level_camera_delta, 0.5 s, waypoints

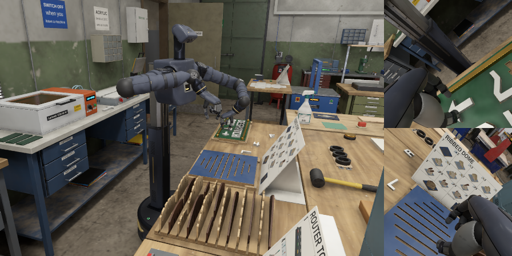R 111 381 1297, 0 100 0, 98 0 -21, 19, tips 15 23 125, 15 71 125, 6 44 74, -10 40 66, -21 39 59. L 241 585 1729, -4 100 -5, 96 2 -27, 14, tips 15 -26 125, 15 -67 126, 7 -42 69, -10 -40 63, -21 -39 56. Base. Camera 653, 1 32 95, 100 -2 0

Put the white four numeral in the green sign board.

R500500500500500500501t500499499i500500500m500500500r500500500l500500500 L510499494501482499518t500511500i500486499m499499504r500500503l500500503 B500500500
